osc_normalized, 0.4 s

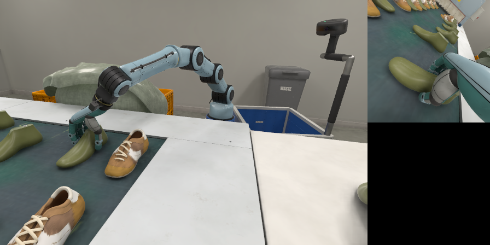R 828 718 13, 0 0 -100, 99 -15 0, 55, tips 18 16 148, 25 89 150, 5 89 149, -15 88 145, -33 85 130. Camera 464 1353 363, 3 -93 -37, -100 -4 2

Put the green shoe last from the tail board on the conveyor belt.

[0.000, -0.007, 0.096, 0.000, 0.000, 0.000, -0.03, 0.000, -0.071, 0.007, -0.001, 0.048, 0.006, -0.001, 0.033, 0.007, 0.000, 0.019, 0.001, 0.000, 0.014, 0.000]
